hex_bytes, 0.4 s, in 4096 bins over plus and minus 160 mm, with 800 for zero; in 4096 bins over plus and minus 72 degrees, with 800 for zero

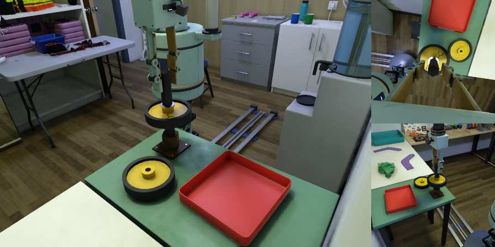R -76 289 730, 0 100 1, -62 1 -78, 60. Camera 553, -2 53 85, 100 5 0

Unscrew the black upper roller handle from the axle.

8047FE8B6800800800A87
